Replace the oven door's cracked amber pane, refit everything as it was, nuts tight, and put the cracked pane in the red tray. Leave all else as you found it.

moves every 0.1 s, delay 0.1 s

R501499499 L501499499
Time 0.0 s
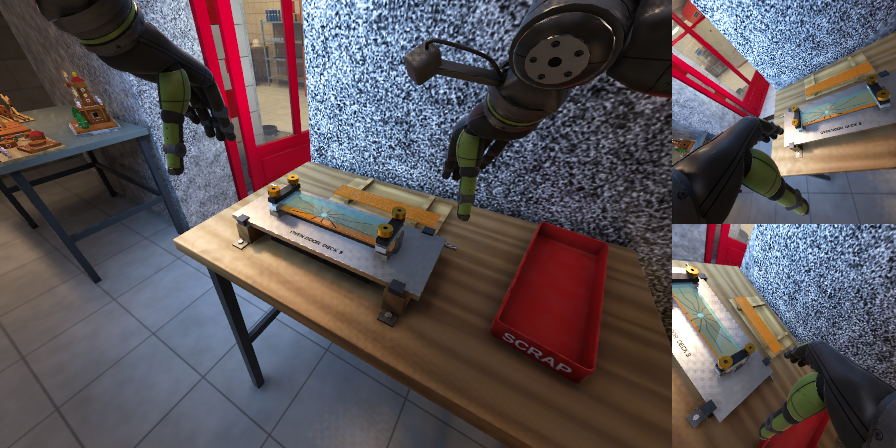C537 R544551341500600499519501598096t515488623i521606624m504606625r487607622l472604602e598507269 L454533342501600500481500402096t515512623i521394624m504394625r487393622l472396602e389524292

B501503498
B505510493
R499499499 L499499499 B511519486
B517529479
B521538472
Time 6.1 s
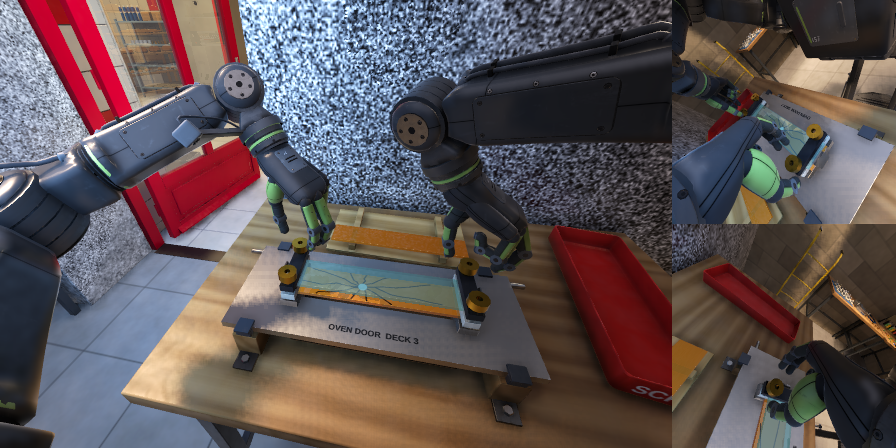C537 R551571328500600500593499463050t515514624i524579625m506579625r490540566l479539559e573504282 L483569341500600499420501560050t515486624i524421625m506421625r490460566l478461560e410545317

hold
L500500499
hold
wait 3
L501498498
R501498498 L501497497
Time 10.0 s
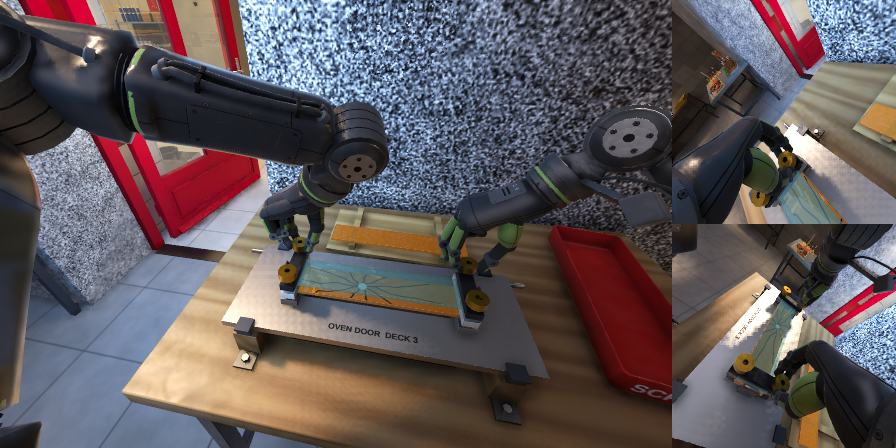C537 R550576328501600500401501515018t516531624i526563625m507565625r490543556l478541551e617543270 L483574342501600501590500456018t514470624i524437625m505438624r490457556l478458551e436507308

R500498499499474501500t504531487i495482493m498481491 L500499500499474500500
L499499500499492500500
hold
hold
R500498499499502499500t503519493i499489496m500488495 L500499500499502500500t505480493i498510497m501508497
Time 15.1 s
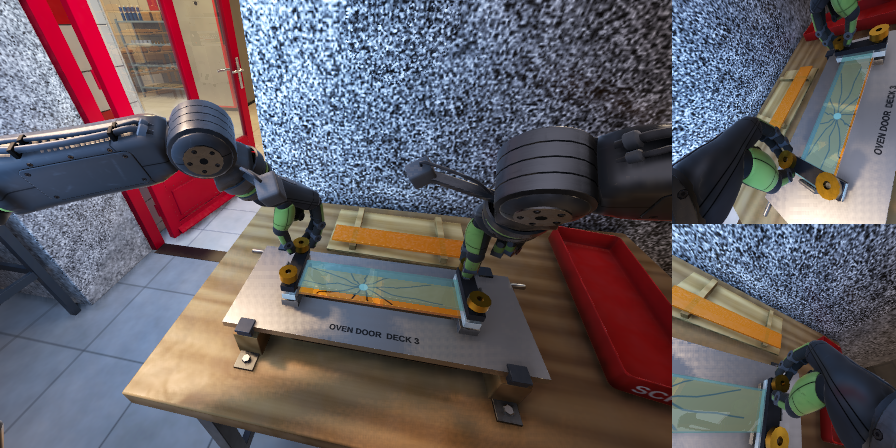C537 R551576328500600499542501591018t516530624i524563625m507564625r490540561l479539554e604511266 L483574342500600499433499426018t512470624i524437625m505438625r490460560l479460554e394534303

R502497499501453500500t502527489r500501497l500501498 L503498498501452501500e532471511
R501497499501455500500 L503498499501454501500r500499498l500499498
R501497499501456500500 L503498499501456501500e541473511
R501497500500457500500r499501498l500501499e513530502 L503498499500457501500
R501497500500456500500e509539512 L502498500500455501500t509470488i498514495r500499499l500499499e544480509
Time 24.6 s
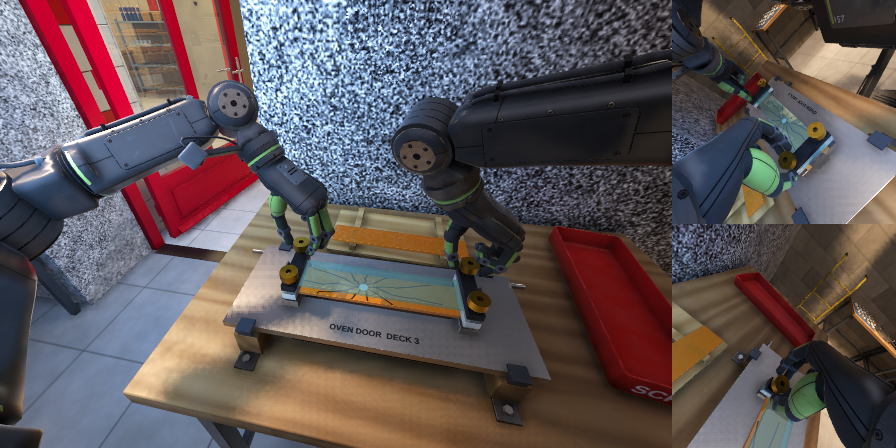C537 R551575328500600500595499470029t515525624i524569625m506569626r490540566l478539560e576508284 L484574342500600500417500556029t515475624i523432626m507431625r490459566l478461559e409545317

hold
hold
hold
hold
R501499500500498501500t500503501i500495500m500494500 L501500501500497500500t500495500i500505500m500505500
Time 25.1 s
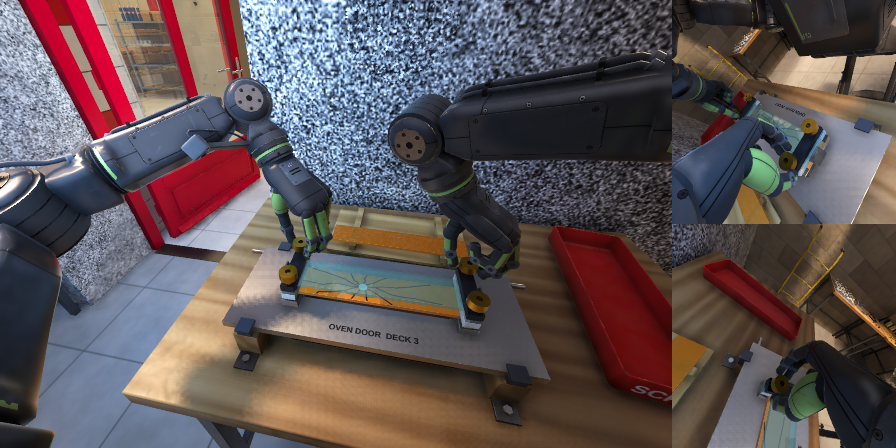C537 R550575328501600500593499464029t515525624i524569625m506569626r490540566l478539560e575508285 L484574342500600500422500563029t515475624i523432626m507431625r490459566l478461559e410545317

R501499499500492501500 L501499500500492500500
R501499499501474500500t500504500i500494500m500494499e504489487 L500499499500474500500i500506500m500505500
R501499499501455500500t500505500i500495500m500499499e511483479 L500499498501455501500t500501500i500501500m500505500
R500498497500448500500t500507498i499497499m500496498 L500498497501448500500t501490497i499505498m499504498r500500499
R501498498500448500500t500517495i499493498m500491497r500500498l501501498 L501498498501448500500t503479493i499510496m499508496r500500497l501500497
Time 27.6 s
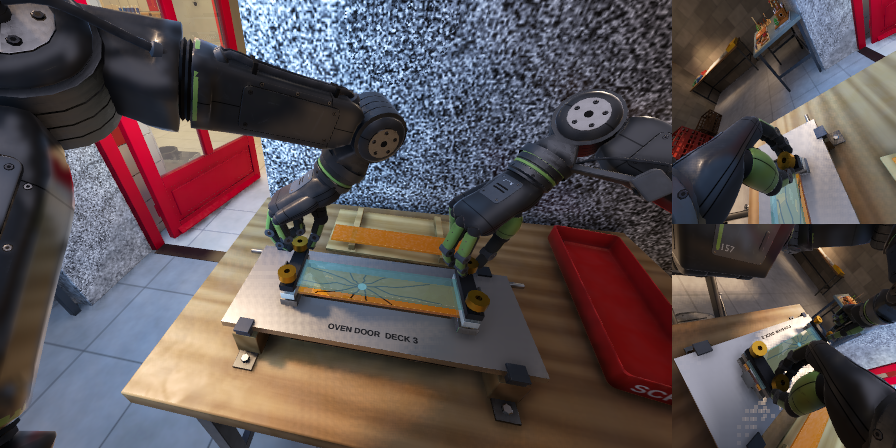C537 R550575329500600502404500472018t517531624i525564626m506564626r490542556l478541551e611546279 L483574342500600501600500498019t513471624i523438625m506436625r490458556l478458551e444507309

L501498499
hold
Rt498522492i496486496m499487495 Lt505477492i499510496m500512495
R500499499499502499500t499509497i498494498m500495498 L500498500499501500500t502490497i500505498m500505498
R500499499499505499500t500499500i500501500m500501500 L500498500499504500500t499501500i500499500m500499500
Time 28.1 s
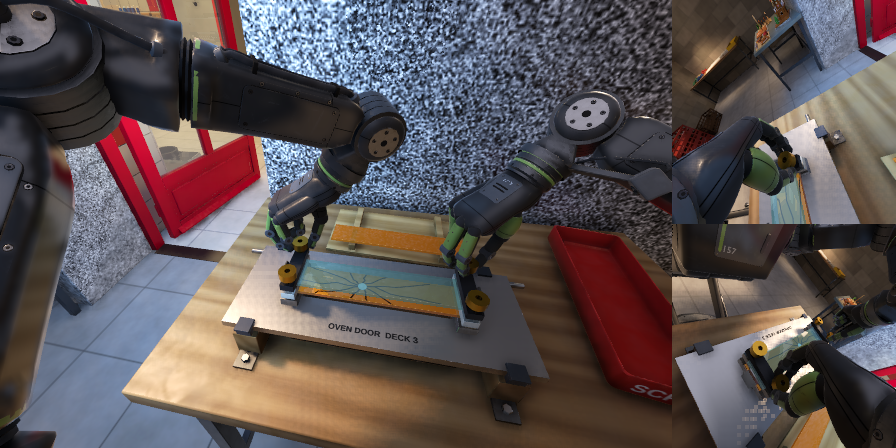C537 R550575329500600501404500471018t516531624i526563625m506564626r490543556l478541551e611547279 L484574342500600500600500499019t515470624i523437625m506436625r490457556l478458551e445507309

R500499500499522500500t500497500i501502500m501503500 L500498500499522500500t499503500i499497500m500497500
R500499500499542500500t500495500i500504500m500504500 L500499499499542499500t500504500i499496500m500496500
R500498498499552500500t500495500i499503499m500504499r500499502l500499501 L500499497499552499500e468494491
R498498497499554500500t499497500i498502499r500498506l501497503 L500498497500553500500
R498498498499551501500i497500499m500501499r500499505l501498505e512481473 L499499498500550500500i500498500r500501502l500501501
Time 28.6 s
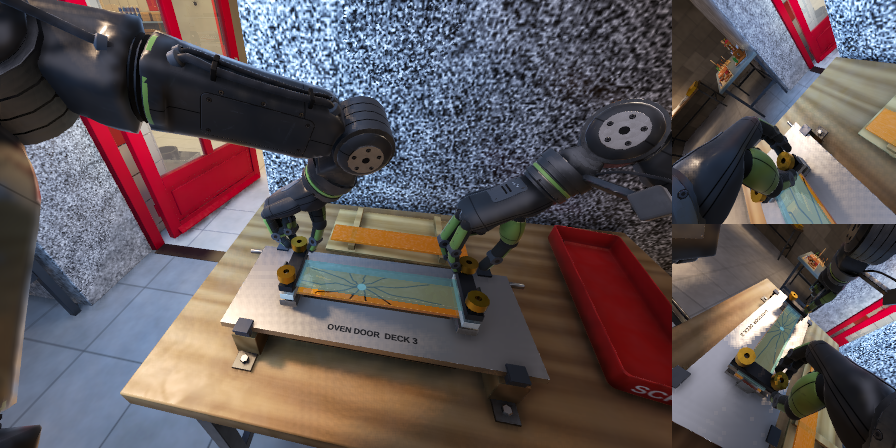C537 R551575329501600501403501524028t516526624i526570626m506569626r490543557l478541551e618545269 L483574342500600499585499448027t514475624i523434625m506432625r489457556l478458551e435505306

R498499499500548501500m500499500r500499503 L499500500500548499500i501498500r500500504l500500503
R498499500500546501500i499499500r500500502 L499500500500546499500t501500500r500501504l501502504e455514493
R498499500499546501500r500500502l500500502 L499499499500545500500l501502506
R499499499499546500500r500500502 L499499499500546500500r501503504
R499499499500547500500r500500502l500500502e482475515 L499499499500547499500r500502504l501501504e458527492
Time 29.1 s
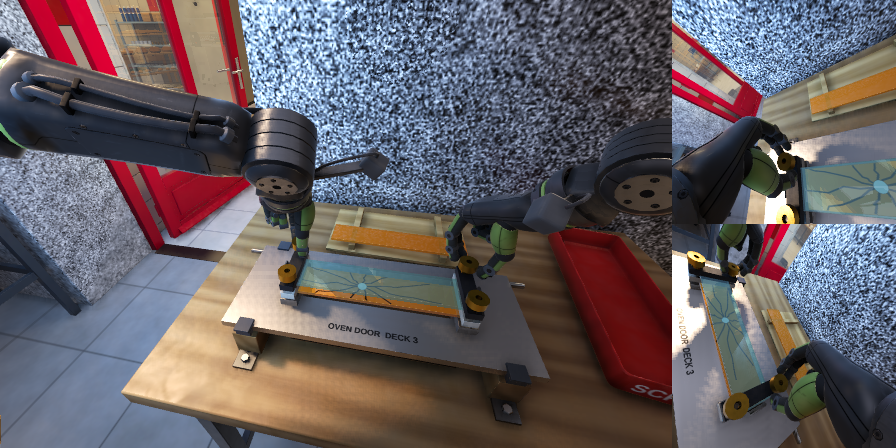C537 R551575329500600499460501592029t515525624i523569625m506569625r490541563l479539557e620535261 L484573342500600500511500401029t515475624i524431625m506432625r490458560l478460555e412510303

R498499499500548500500r500500502 L499499499499547499500r500501505
R498498499500547500500l501500502 L499499499500546500500r500500502
R499499499500545500500e467474524 L499500499500544500500r500500502
R500500499499544500500r500499501 L500499499500543499500
R500499499499544500500e464480523 L501499499500543499500e494536512
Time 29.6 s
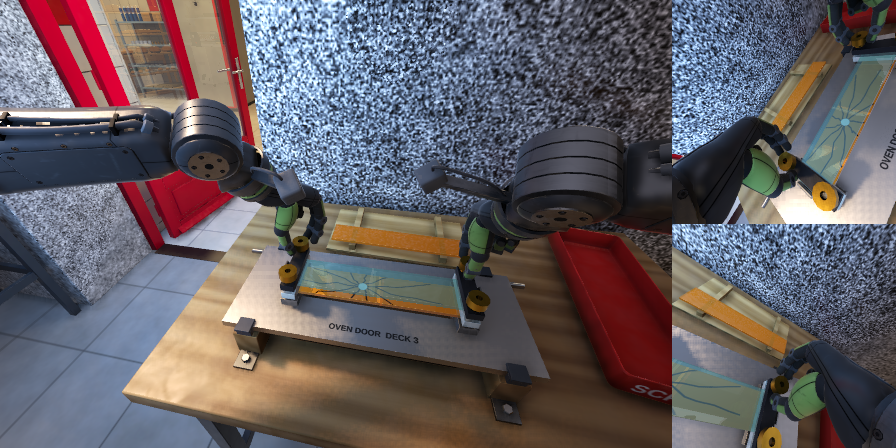C537 R551575329500600500552500585029t515525624i524569625m506569625r490541565l479539559e604520274 L484573342499600500425499434029t515475624i524431625m506432625r490460566l479461559e394528300

R499499499499545500500e461478520 L500499500500545500500e502543520
R499500499499548500500e454469512 L499500500500548500500e512539524
R500499499500552500500e449468507 L500500499500553500500
R500498499500554500500e451476507 L500499499500555500500
R501498499500555501500e461491511 L501498499500555500500
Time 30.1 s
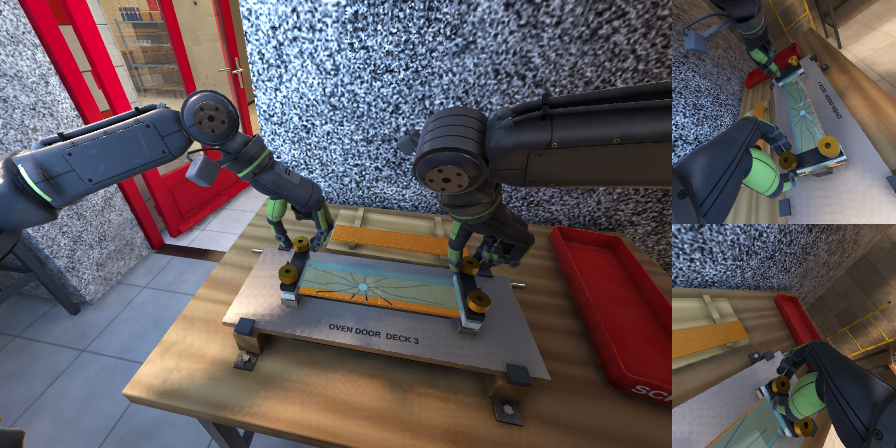C537 R551575328500600499598500521029t515525624i524569625m506568625r490540566l479539560e585508280 L484574342500600500400500509029t515476624i524431625m506432625r490460566l479461559e398544310

R501499499501541500500 L502499499500541500500
R501500498500518500500 L502500499500519500500
L501498498
hold
hold
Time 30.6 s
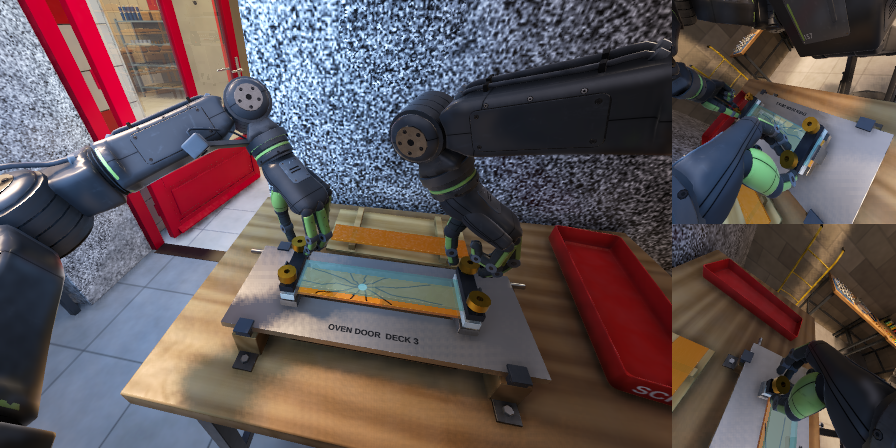C537 R550575328500600500593500463029t515525624i524569625m506568625r490540566l479539560e574506283 L484573342500600500422500562029t515476624i524431625m506432625r490460566l479461559e410545317

hold
R501500500500497500500t500504500i500496500m500495500 L501500500501498500500t500494500i500504500m500505500
R501500500500492500500 L501500499501493500500t500491500
R500499499500474500500t500504500i500496500m500495500 L500499498500474501500t500497500i500504500m500505500
R500499499501455500500t500501500i500496500m500500499 L500499498500455501500t500501500i499500500m500501500
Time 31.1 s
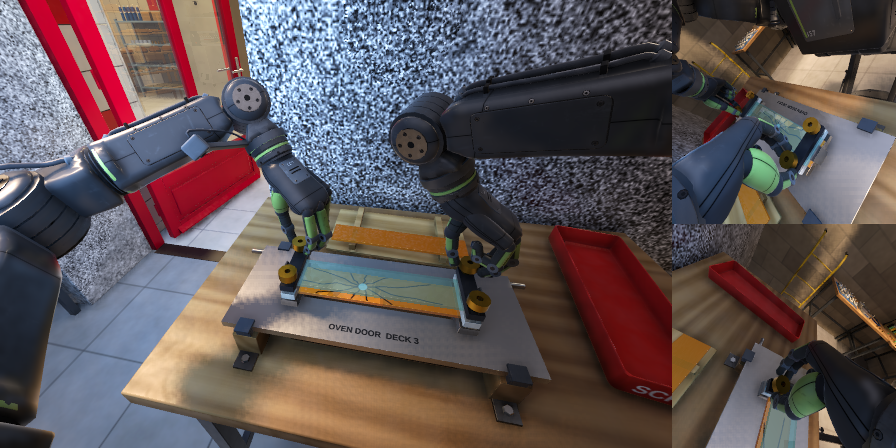C537 R551575328500600500595500469024t515527624i524566625m506566626r490540566l479539560e575506283 L484573342500600500419500558023t515472624i524434625m506435625r490460566l479461559e409545316

R501498498501448500500t500499500i500496500m500500499e528494480 L500499497501447500500t502491497i499505499m500504498r500499499l500499499e466492476
R501498498500448500500i500498500 L501498498501447500500t503480493i499509497m500509496r500500497l500500498
R501499498500450500500t499510497i499497499m500494498r500500499l500500499 L502498498501450499500t504472490i499513496m499513494l501500497e482481480
R501499499501453500500t501521494i499491497m500489496r500500497l500500497 L502498499501453499500r500500497l501500497
R502499499501454500500t502528489i498487495m499485494l501500497e539513478 L502498498500454500500m499513494r500500497
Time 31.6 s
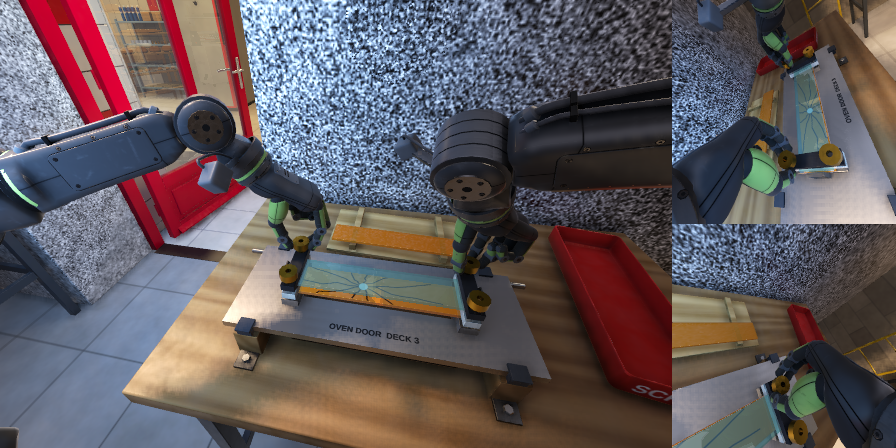C537 R551575328500600499583501556022t516528624i524564625m506565625r490540566l479539560e591505273 L484574342499600500404499471020t514471624i524436625m506437625r490460564l479461558e394540305

R502499499500454500500t502527490r500500497 L503498498500454500500t505473490r500500497l500500498
R502498500500454500500t501526490i498489496r500500497l501501497 L503498499501454500500r500500497l500500498
R503498500501454500500e536527477 L502498499501453501500r500500497l500500498e523475508
R503498500501454500500t499526490r500500497 L502498499500452501500
R503498500501455500500r500501497l500500498 L502498500501453501500m500512495r500499498l500499498
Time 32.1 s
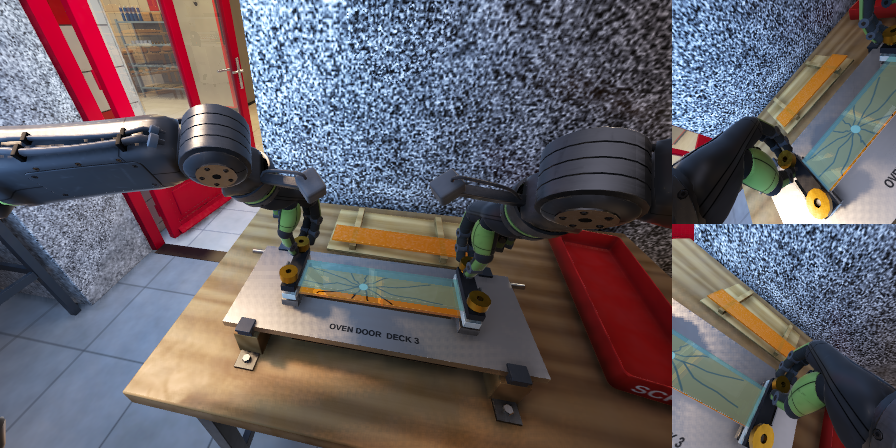C537 R550575328500600499509501600017t518530624i523562625m505563625r490540561l479540555e612516261 L484574342500600499461499408019t514471624i524436625m505437625r490460560l479461554e398529305

R503498501500456500500 L502498500501456501500e540473510
R503498501500457500500r500501497l500500498e514530500 L502498500501456501500e542472507
R503498501500457501500e510538510 L502498500500455501500r500499499l500499499
R503499502500455501500t497525490r500501498l500501499e505543520 L502498501500454501500e545481506
R502499502500451501500e496538527 L501498501500451501500e549472497
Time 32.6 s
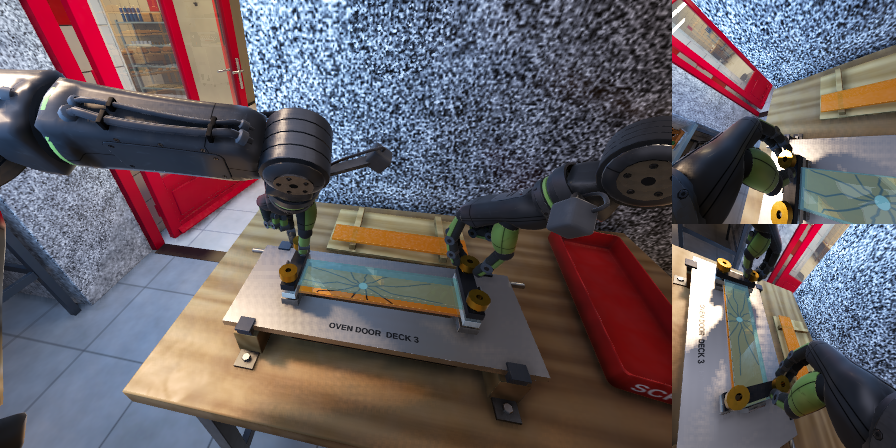C536 R550575328501600500432501573017t519530624i523562625m505563625r490541557l479540552e621533260 L484574342501600499543499410019t514470624i524436625m506437625r490459558l478460552e419517311

R502499501499447500500 L501498501500447502500t506473490r499499499l500499499e553468490
R502500501499445500500t495525490r499501499l500501499 L501498501500444501500e549481494
R501500501499446500500 L500498501501445501500
R500499501499464501500t495523491i498487496m501485494 L500498501500463501500
R499499501499485501500 L500498501500485501500
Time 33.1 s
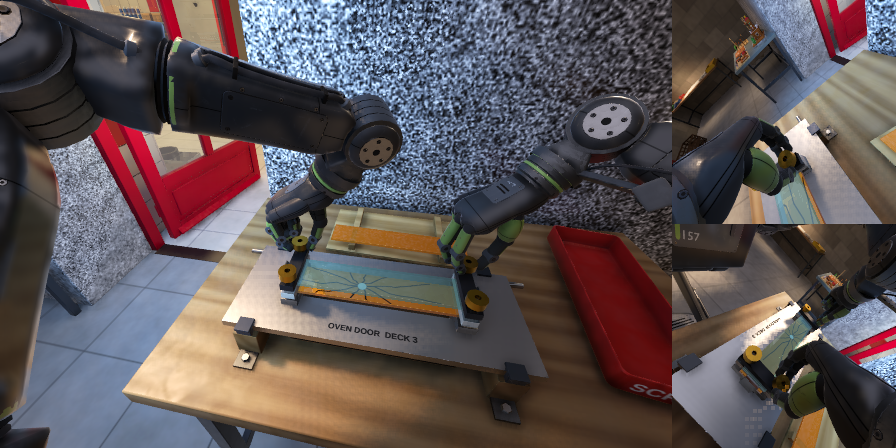C536 R550575328501600501401501484017t517532623i524563625m505565625r490542556l478541551e613545277 L484574342501600500599499486019t515470624i524436625m506437625r490458556l478458551e442507309

hold
hold
R500500501499503499500t497520493i498490497m499486495r500501500 L500498501500502500500t504478492i498511497m500511495r500499500
R500500501499508499500t499509498i499496499m499494498 L499498501500508500500t502490498i499505499m500505498
R500499501499526499500t501499500i500501500m500501500r500499500 L499498501500526499500t500501500i500499500m500499500r500501500
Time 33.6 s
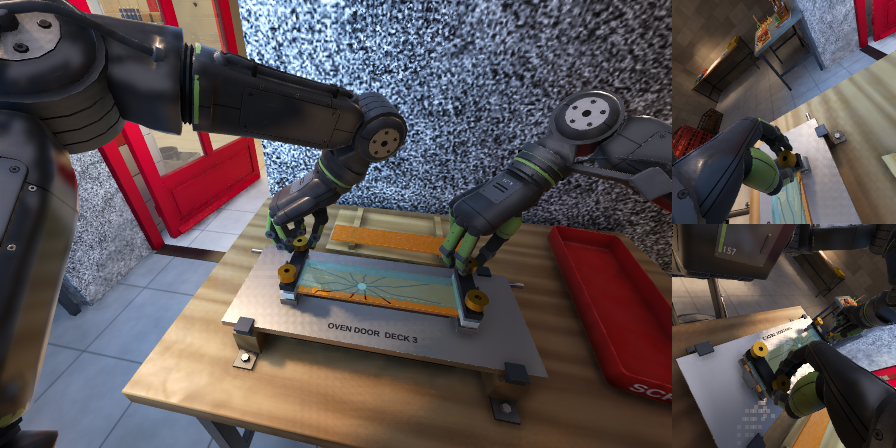C537 R550575328500600501404500474018t516531624i524563625m507565626r490543556l478542551e612546278 L484574342500600500600500497019t515470624i524436625m506437625r490458556l478458551e443508310

R500499502499545500500t501497500i500503500m500502500r500499500e522494470 L500498501499545499500t500503500i500497500m500497500r500501500e476492492
R500499501499554500500t500496500i500503500m500503500 L500498501499553500500t500503500i500496500m500496500
R500499500499554501500e517485468 L500499499500553500500
R499499499499551501500 L500499498500550499500i501500500
R498498498500548501500e504481482 L499498498500548499500i500501500m500499500r500500503l500501503e456509492
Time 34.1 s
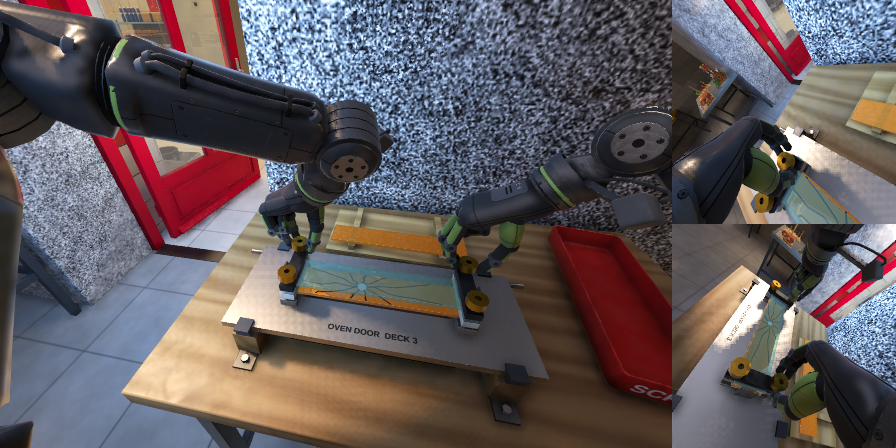C537 R551575329501600500411501546026t517527624i524568626m507569626r490542556l478542551e620542265 L484574342500600499571499429027t515474624i524432625m505433625r490458556l478458551e430506306

R498499499500546501500 L498499499500546500500t500501500i500501500r500501503
R498499499500546500500 L499499499500545500500i499499500m501499500r500501507l501502506
R499499500499547500500 L499500499500546499500l501501504e456524491
R499499500500548501500e480474516 L499500499500548499500i500499500l500500503
R498499499500549500500r500499502l500499502 L499499499500549499500r500500502l500500502
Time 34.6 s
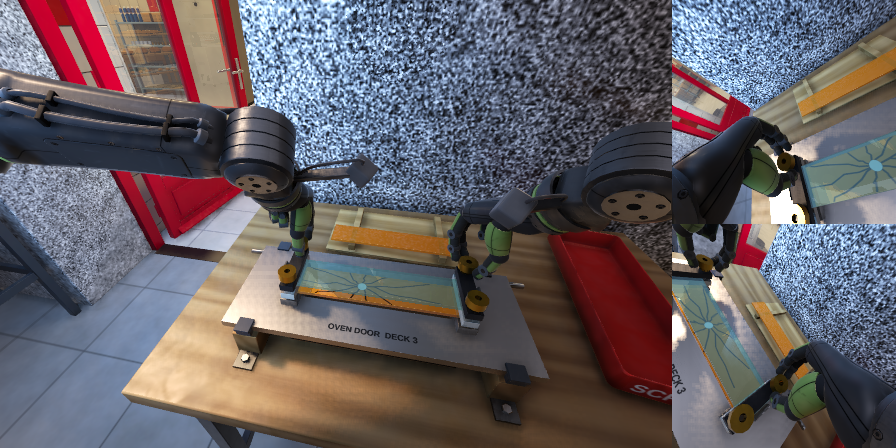C537 R550575329500600499480501598027t516527624i524567625m507569626r490542556l478542551e618531262 L484573342500600499489499401028t515475624i523432625m506431625r490460563l478460556e406515302

R499498499500548500500 L499499499500547499500r500500502
R499499500499546500500e464473524 L499500500500545500500r500500502
R499499500499546500500r500500501 L500499500500545500500l501500501e490531507
R500499499499546500500 L500498499500545499500e497540515
R500500499499547500500e460481519 L500499500500546500500e506542521
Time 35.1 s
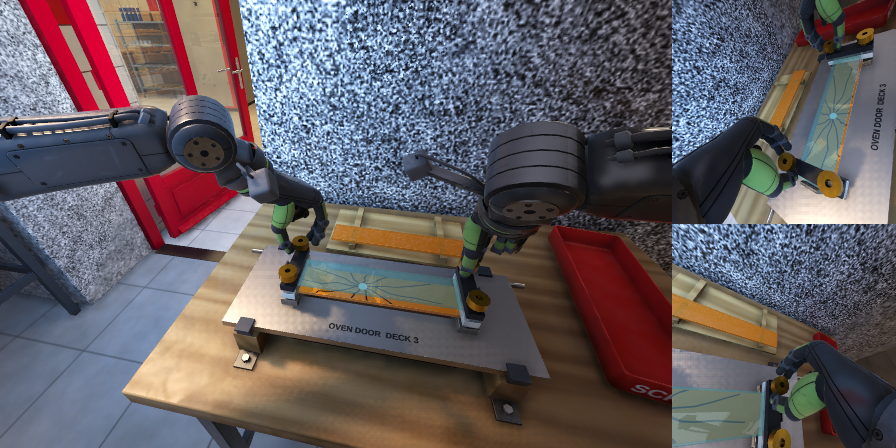C537 R551575329500600500564500577028t516525624i524567625m507569626r490541558l478541553e602517274 L484573342499600500416499445029t515476624i524431625m506431625r490460565l478460558e394531302

R500501499499550500500e452472512 L500501500500550500500l500501501
R500499499500553500500e450473509 L500500499500554500500e526520525
R500498498500555500500e457486511 L500498498500555500500
R500499498500551501500 L501499498500552500500
R501499499500532501500r500500502l501499502 L502499499500532500500
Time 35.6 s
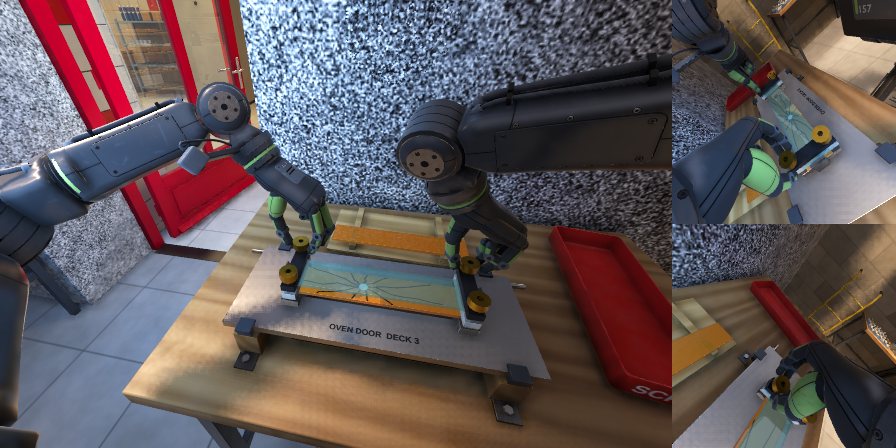C537 R551575328500600500600500492027t516526624i524567625m507569626r490541558l478541553e579506282 L484573342500600500407500537029t515475624i524431625m506431625r490460566l479461560e404546314

R501499499500511500500t499499500i500501500m500499499r500498503l501499504 L502499499500511500500
Rr500499506
Rl500500503
hold
Rr500500502l500500502
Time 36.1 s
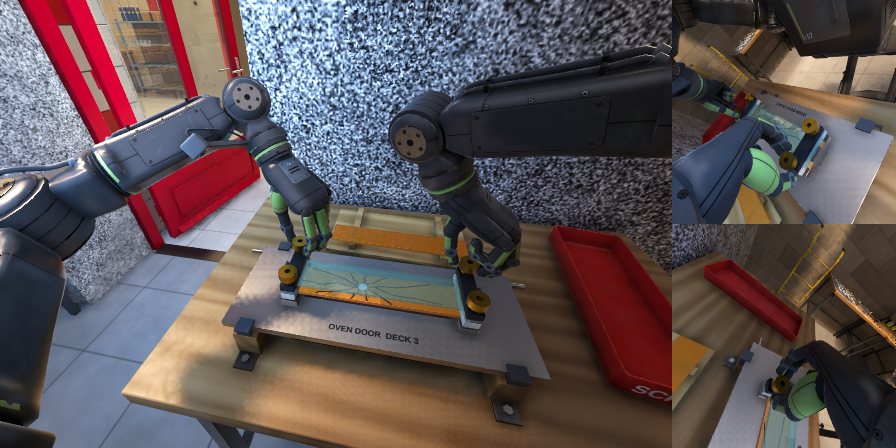C537 R550574328500600500593500464028t515525624i524568625m507568625r490540564l478540557e575507284 L484573342500600500422500562029t515475624i524431625m506431625r490460566l478461560e410547317

R502500499500499500500t500504500i500495500m500496500r500500502l501499502 Lt500496500i500505500m500505500
R502500498500497500500 L502499498500498501500
R501499498500485500500i500495500m500496500 L501499498500485501500t500496500i500505500m500505500
R501499499500464500500t500499500i499500500m499500500e514493488 L501499498501463501500i500501499m500501499e473495484
R500499498500450500500t500509498i499496499m499496499r500501499l500501499 L500499498501450500500t501490498i499504499m500503499r500500498l500499498
